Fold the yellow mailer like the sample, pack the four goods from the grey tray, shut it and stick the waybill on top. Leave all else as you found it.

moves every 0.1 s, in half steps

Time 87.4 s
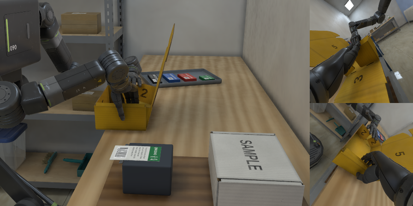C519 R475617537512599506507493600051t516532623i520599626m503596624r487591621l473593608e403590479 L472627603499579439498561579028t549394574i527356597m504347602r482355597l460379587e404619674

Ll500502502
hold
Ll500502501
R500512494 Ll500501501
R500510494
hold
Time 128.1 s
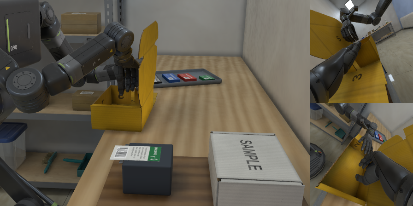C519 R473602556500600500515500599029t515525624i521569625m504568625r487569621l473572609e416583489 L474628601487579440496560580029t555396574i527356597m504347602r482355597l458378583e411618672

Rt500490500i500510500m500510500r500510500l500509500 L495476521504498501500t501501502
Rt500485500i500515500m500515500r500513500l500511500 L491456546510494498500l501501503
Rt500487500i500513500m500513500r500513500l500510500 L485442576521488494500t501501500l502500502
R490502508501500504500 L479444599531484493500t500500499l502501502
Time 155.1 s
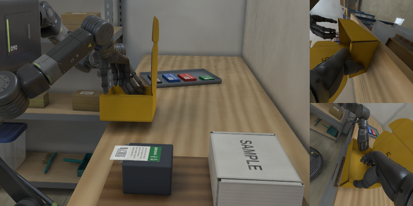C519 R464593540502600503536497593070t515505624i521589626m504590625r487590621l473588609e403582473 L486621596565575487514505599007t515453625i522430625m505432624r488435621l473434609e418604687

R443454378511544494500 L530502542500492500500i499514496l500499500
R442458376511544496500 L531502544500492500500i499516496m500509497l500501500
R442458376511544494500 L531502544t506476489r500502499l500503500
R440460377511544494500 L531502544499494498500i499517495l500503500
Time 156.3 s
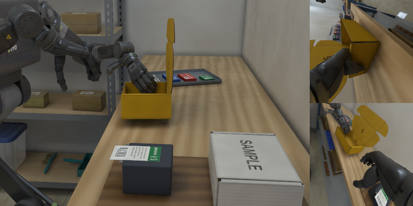C519 R447580502513599511575483564070t515504624i521589626m504590625r487590621l473588609e362572451 L495621610566575492506505600007t514456625i522433625m504434624r487434621l473436609e417598694

R503500501 Lt506473488i498521493r500500501
hold
Lt506473488i498521493
R501500502 Li498522492
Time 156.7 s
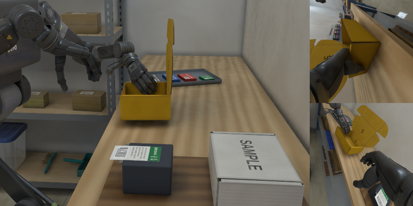C519 R447580502513599511575483564070t515504624i521589626m504590625r487590621l473588609e362573452 L495621609566575492506505600007t514456625i520434625m504434624r487434622l472436609e417598694

Li499522492r500499500
Ll500502499
Li500523491
L500502500501500497500r500501500
L500502500504500499500i498523491r500503500l501502500
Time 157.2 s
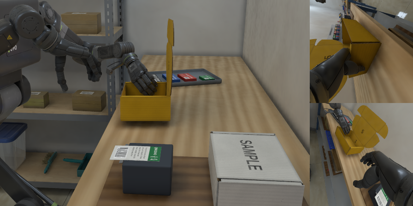C519 R447580502513599511575483564070t515504624i521589626m504590625r487590621l473588609e362573452 L495621609566575492506505600007t514456625i523434625m504434624r487434622l472436609e417598694

L499502498508500499500r500504500
L499502498510500498500t506472488i498523491r500504500
L501500496510500498500t506472488i499524490r500504499
Lr500504499
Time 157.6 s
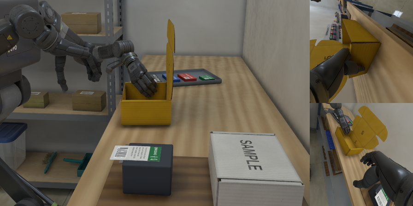C519 R447580502513599511575483564070t515504624i521589626m504590625r487590621l473588609e362573452 L495621609566575497506499600007t514457625i522435625m504435624r487436622l473437609e419598692

L500502500504500499500r500504499
Lm501508497r501505499
Li498524490
Lr501505498
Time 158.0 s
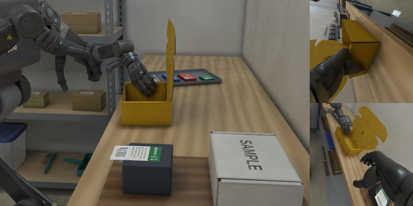C519 R447580502513599511575483564070t515504624i521589626m504590625r487590621l473588609e362573452 L495621609566575498506498600007t513457625i520435625m505435624r488436622l473437609e419599692

hold
Lt506471488r500505498
Li501524490m500507497r500505498l501501500
Lr501506498
Lm500506497r501506498l501500500
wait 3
Lm500505497r501506498
hold
Li502524489r501507498l500500499
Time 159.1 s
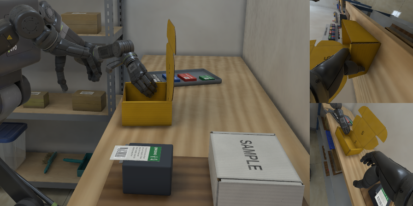C519 R447580502513599511575483564070t515504624i521589626m504590625r487590621l473588609e362573452 L495621609566575498506498600007t513457626i518435625m504435624r488437622l473437609e419598692

hold
Ll499500500
Lm500504498
hold
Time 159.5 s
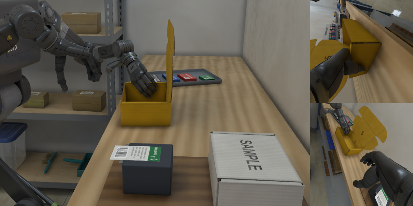C519 R447580502513599511575483564070t515504624i521589626m504590625r487590621l473588609e362573452 L495621609566575498506498600007t514458626i523436624m504436623r488437622l472437609e419599692

Lm500504499r500507497
hold
Lt505470487m500503499r500508497
Lt504470487
hold
Lm500503499
Li498523490
Lm501502500
Lr501508497
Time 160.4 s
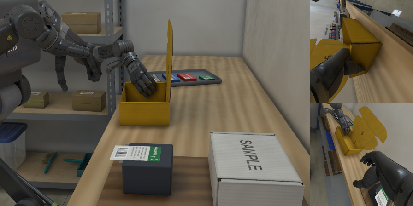C519 R447580502513599511575483564070t515504624i521589626m504590625r487590621l473588609e362573452 L495621609567574498506498600007t515458626i525436624m505436624r487438622l472437609e419599692

Rt500504500i500497500m500497500r500496500l499499500 Lt503469487i495525489m500504500r501510496l500501500
Rt500510500i500492500m500491500r500491500l499493500 Lt502475488i495519491m500498500r500504497l500496500
Rt500513500i500489500m500488500r500488500l499491500 Lt501487491i496513493m499492500r500502497l500494500
Rt500512500i500489500m500488500r500488500 Lt501495493i497511494m500489500r500501497l500491500
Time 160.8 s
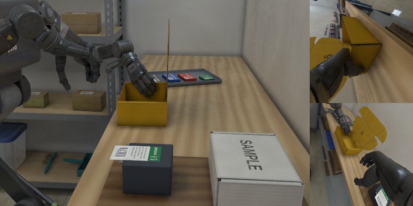C519 R447580502513599511575483564051t515515624i521580626m504580626r487580621l473580610e362573452 L495621609567575498506498600010t513459624i522437623m504431624r487437620l473432609e419599692

Rt500511500i500488500m500488500r500488500l500493499 Lt501504495i499509496m499492501r501499499l500495500
Rt500509500i500488500m500489500r500489500l500491499 Lt501507497i498506498m500498501r501497500
Rt500507500i500494500m500494500r500495500l500496500 Lt501508498i499503499m500503501r500495502
Rt500502500i500496500m500496500r500497500l500495500 Lt502507500i499498501m500505501r500495502
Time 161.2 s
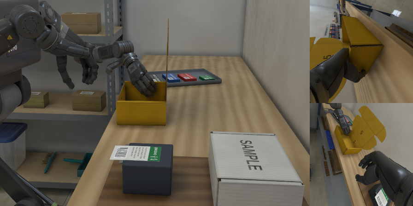C519 R447580502513599511575483564029t515525624i521569626m504568626r487569621l472572609e362573452 L495622609566575498506498600019t514469621i520442621m504428625r488434620l473429609e419599692

Rm500499500 Lt502504501i500496502m500499500r499498502l500502500
Rt500505499i500495499m500497499 Lt501497502i501495503m500499500r500498501l500499500
Rt500502500i500499500m500499500r500499500 L501492497499498503500t501489499i501499501m500501498l500499500
Rt500505499i500497499m500498499 L505466492491490512500t500504502i501494502m500503500l500499500
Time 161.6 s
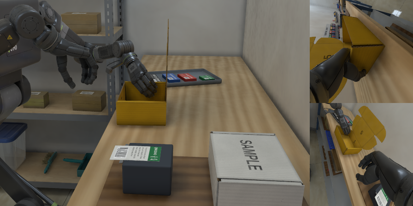C519 R447580502513599511575483564024t515528624i521565625m504566625r487568621l473569609e362573452 L495621609566575498505498600018t516466622i521437624m504429624r488431622l473428609e419599692

Rt500499500i500502500m500501500 L510436486486482524500m500503500r500499500
L504414488487484545500t499511503e563482464
Rt500498501 L495406498493494562500t500504501e584464461
L484398510498502569500i500499500
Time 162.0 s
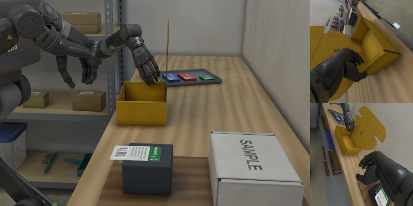C519 R447580502513599511575483564025t515527624i521567625m504567625r487567621l473569609e362572452 L495606607540591496497506600029t515476625i521432625m504431625r488431622l473428609e429596686

L477398530499504568500
L463408569502504552500
L451424605502504535500
L442438628506504521500
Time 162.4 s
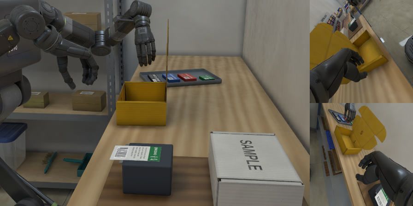C519 R447580502513599511575483564026t515527625i521567625m504567625r487567621l473569609e362573452 L487590621510599496498504600029t515476625i521431625m504431625r488430622l473428609e437585688

L441444635506504517500
L441448637506504515500
L447454624505504513500
L465470579503504509500
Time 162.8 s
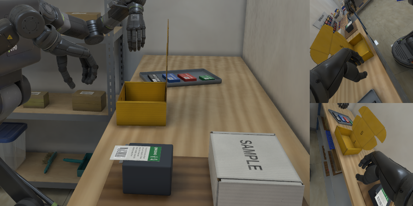C519 R447580502513599511575483564026t515527625i521567625m504567625r487567621l473569609e362573452 L476580645501600499500501600029t515476625i521431625m504431625r488430622l473428609e426575703

L485486533
L498500505
hold
hold
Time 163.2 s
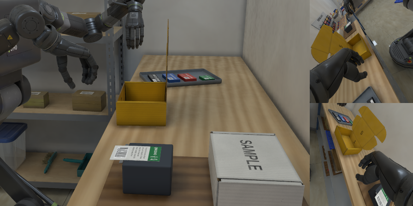C519 R447580502513599511575483564026t515527625i521567625m504567625r487567621l473569609e362573452 L475580647500600500501500600029t515476625i521431625m504431625r488430622l473428609e424573705

hold
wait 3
R497498499 L498498501
hold
hold
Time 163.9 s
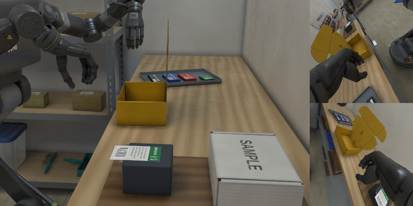C519 R447580502513599511575483564026t515527625i521567625m504567625r487567621l473569609e362572451 L475580647500600500501500600029t515476625i521431625m504431625r488430622l473428609e423572705

L498498501
hold
hold
B501505499
B505516496
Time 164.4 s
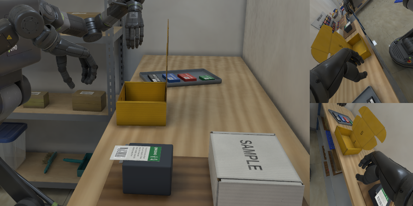C519 R447580502513598511575483564026t515527625i521567625m504567625r487567621l473569609e362572452 L475579647500600500501500600029t515476625i521431625m504431625r488430622l473428609e424572705

B510531492
B514544488
B516551486
B517553486
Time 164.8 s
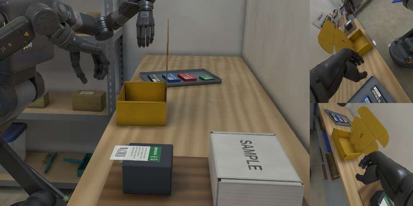C519 R455580517513599510577483562026t515527625i521567625m504567625r487567621l473569609e368573466 L488580660500600499504501600029t515476625i521431625m504431625r488430622l473428609e436572718

B516547487
L497496492502500499500 B512536490
B507521494
hold
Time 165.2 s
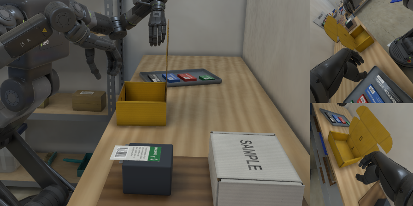C519 R462580526513599510579483560026t515527625i521567625m504567625r487567621l473569609e373572480 L498580669499600500507500600029t515476625i521431625m504431625r488430622l473428609e450572729

hold
hold
hold
hold
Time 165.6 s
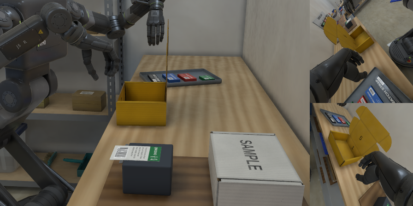C519 R460580524514598511578483560026t515527625i521567625m504567625r487567621l473569609e373572479 L497580667500600500507500600029t515476625i521431625m504431625r488430622l473428609e450572729

hold
hold
hold
hold
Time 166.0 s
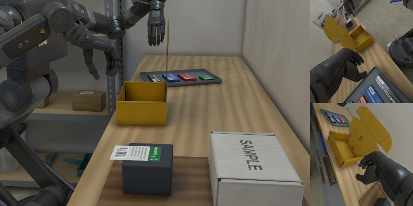C519 R461580525514599510578483560026t515527625i521567625m504567625r487567621l473569609e373572480 L497580668500600500507500600029t515476625i521431625m504431625r488430622l473428609e450572729

L499498503
L502498510500498500500 B499498497
L505500519 B497495494
L507498525500496500500 B495492491
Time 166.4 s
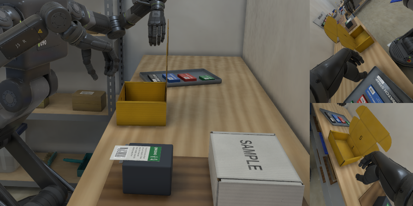C519 R459580524514599510579483559026t515527625i521567625m504567625r487567621l473569609e371572479 L498580669500600500507500600029t515476625i521431625m504431625r488430622l473428609e449572728

L505498532500496500500 B494489489
L506496540500494500500 B493488487
L510498543502494499500 B492487486
L512498545502494499500 B492488485
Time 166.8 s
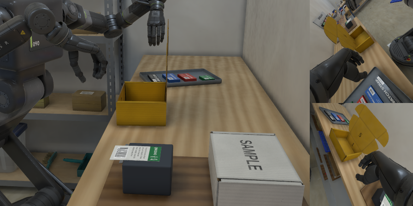C519 R451580517514599510581483556026t515527625i521567625m504567625r487567621l473569609e362572476 L497580668500600500507500600029t515476625i521431625m504431625r488430622l473428609e446570725

L510498545500494500500 B493488486
L510498539500494500500 B494490488
L509500531 B495492491
L507498519 B496494493
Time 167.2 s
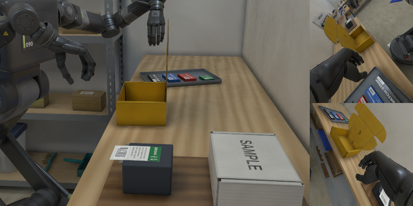C519 R444580511515598509583483553026t515527625i521567625m504567625r487567621l473569609e353572474 L497580668500600500507500600029t515476625i521431625m504431625r488430622l473428609e444570721

L505500513500498500500
hold
hold
hold
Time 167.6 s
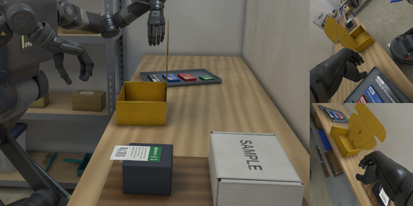C519 R443580511514599509583483553026t515527625i521567625m504567625r487567621l473569609e352572473 L497580668500600500506500600029t515476625i521431625m504431625r488430622l473428609e443570721

hold
hold
L511510513500466500500t500501500i500499500m500499500r500499500l500499500
L526524529500434500500t500507500i500493500m500493500r500493500l500493500
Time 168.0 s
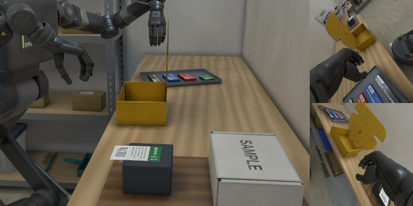C519 R443580511514599509583483553026t515527625i521567625m504567625r487567621l473569609e352572473 L499581670500600500494500600030t515476625i521431625m504430625r488430622l473428609e442570721

L536534540500410500500t500512500i500488500m500488500r500489500l500489500
L536534540500408500500t500516500i500484500m500484500r500487500l500484500
L538532539500406500500t500514500i500486500m500486500r500486500l500487499
L537532537502408499500l500493499
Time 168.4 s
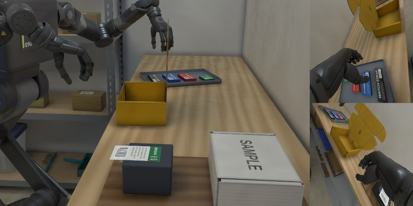C519 R443580511515599509583483553026t515527625i521567625m504567625r487567621l473569609e352572473 L506588677499600499439500579065t515493625i521413625m504413625r488414622l473410609e434581721

L537532537502408499500l500498499
L535534538502408499500
L535534538501408497500e486528490
L537534537502408499500
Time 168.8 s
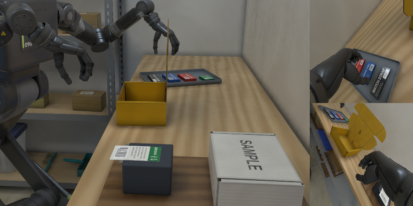C519 R443580511515599509583483553026t515527625i521567625m504567625r487567621l473569609e352572473 L512595685500600500405500531069t515495625i521411625m504411625r488411622l473412610e430587720

L537538537502410499500
L536544536502414499500
L527570526502432499500
L519590517500454500500
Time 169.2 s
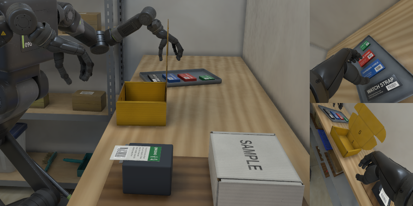C519 R443580511515599509583483553026t515527625i521567625m504567625r487567621l473569609e352572473 L518605692500600500402500480069t515495625i521411625m504411625r488410622l473412610e431589718

L509572507500478500500
L503532501
hold
hold
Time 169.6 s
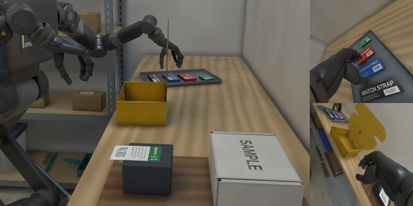C519 R443580511515599509583483553026t515527625i521567625m504567625r487567621l473569609e352572473 L519612692500600500403500474069t515495625i521411625m504411625r488410622l473412610e429593716

L499498498
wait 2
L500530500t500498500i500502500m500501500r500501500l499497499
L502560499t500493500i500504500m500502500
L500574500t500498500i500501500m500501500
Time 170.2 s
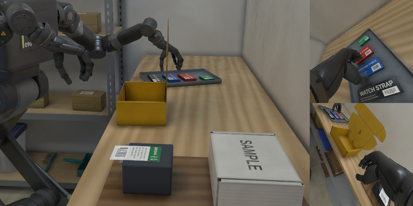C519 R443580511515599509583483553026t515527625i521567625m504567625r487567621l473569609e352572473 L519617692500600500403500474066t515493625i521413625m504412625r488411622l473412609e427595715

L500560500t500501500
L500536500
hold
hold
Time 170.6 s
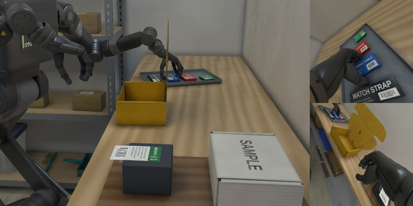C519 R443580511515599509583483553026t515527625i521567625m504567625r487567621l473569609e352572473 L519625692500600500403500474066t515494625i521412625m504412625r488411622l473412609e425599714

L499498498500498500500
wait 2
L500498500
hold
Lt500499500i500503500m500503500r500502500l499500500
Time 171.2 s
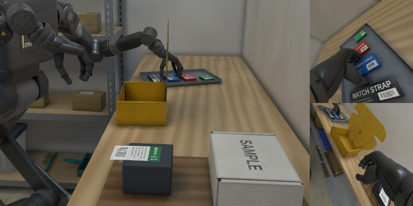C519 R443580511515599509583483553026t515527625i521567625m504567625r487567621l473569609e352572473 L519625692500600500404500474066t515494625i521412625m504412625r488411622l473412609e425599714

Lt500496500i500505500m500505500r500505500l499503500
Li500505500l500502500
Lt500496500i500505500m500505500r500505500l500500499
Lt500496500i500505500m500505500r500505500
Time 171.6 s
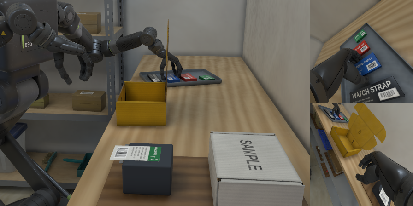C519 R443580511515599509583483553026t515527625i521567625m504567625r487567621l473569609e352572473 L519625692500600500404500474056t515490625i521419625m504418625r488417622l474417611e425599714

Li500505500m500505500r500505500l499497498
Lt500496500i500505500m500505500r500505500l499492498
Lt500500499i500501500m499500500r500506500
Lt500495500i500501500
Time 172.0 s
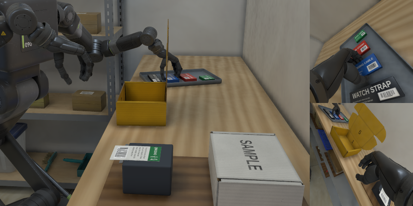C519 R443580511515599509583483553026t515527625i521567625m504567625r487567621l473569609e352572473 L519626692500600500404500474053t515490624i521422625m504421625r488423622l473411609e425599714

Lt500490499i500503500m500500499r500501500
L500492500t500487499i500505499m501502499r500502499
L500454500t500489499r500503499
L499410496500504500500t500489499i500508499m500504500r500503499
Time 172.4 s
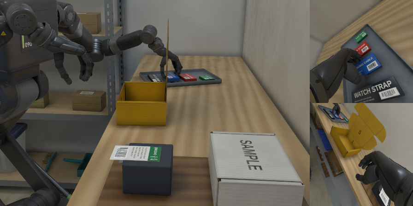C519 R443580511514599509583483553026t515527625i521567625m504567625r487567621l473569609e352573473 L519621692500600500404500474050t516487624i521422625m504421624r487423622l473410609e425598714

L488382479500518500500
L472388457500534500500t500488499
L450418429500558500500
L435450411500576500500
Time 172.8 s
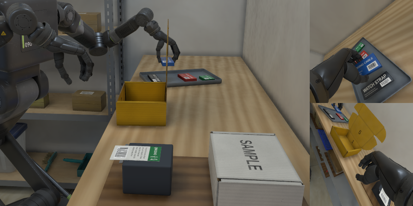C519 R443580511514599509583483553026t515527625i521567625m504567625r487567621l473569609e352572473 L513603683500600500400500500050t516487624i521423625m504422625r487423621l473410609e429591718

L426474397501586502500
L425482393500590500500
L424486392500592500500
L425488393498590501500
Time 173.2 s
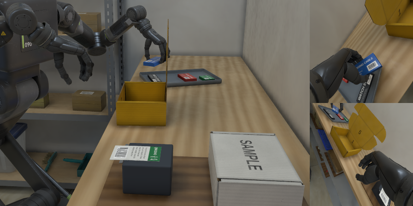C519 R443580511514599509583483553026t515527625i521567625m504567625r487567621l473569609e352572473 L499599663501600501416500555050t516487624i521423625m504422625r487423621l473410609e427591718

L428488386499588503500
L434490377499584503500
L449492367499574503500
L462496363498560501500e587480459
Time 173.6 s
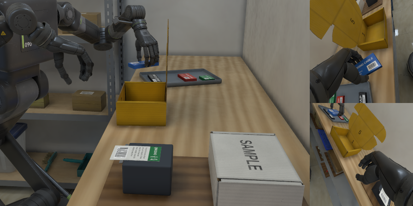C519 R443580511515599509583483553026t515527625i521567625m504567625r487567621l473569609e352572473 L488598641500600501454499589050t516487624i521423625m504422625r487423621l473410609e436585718

L480498358498544501500e599520417
L490500350498534501500e602548382
L497500346498528501500e597548362
L497500348498526501500
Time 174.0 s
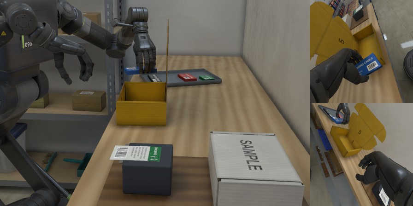C519 R443580511514599509583483553026t515527625i521567625m504567625r487567621l473569609e352572473 L486598613500600501475499597050t516487624i521423625m504422625r487423621l473410609e454590699

L497500348497526499500
L496500350497526499500
L497500352497526499500
L498502354500524500500
